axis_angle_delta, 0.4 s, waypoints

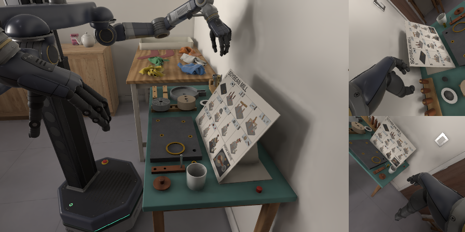R 440 -509 1094, 0 0 -100, 82 57 0, 96, tips 15 -12 123, 21 106 124, 4 106 125, -13 107 122, -28 104 102. L 651 240 1068, 15 14 -98, -64 77 1, 43, tips 15 -18 124, 24 -76 125, 6 -75 125, -10 -40 66, -21 -39 60. Base. Camera 707 -766 1301, -23 83 -51, 97 26 -1

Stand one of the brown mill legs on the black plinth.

right position: 0.0 0.0 0.0
left position: 6.9 1.1 -7.6; rotation: 0.30 -0.39 0.87 9.6; gripper: 4.2; thumb: -0.1 0.0 0.0; index: 0.1 0.0 0.0; middle: 0.0 -0.1 0.0; ring: 0.0 0.0 0.0; little: 0.0 0.0 0.0
base: 0.0 0.0 0.0
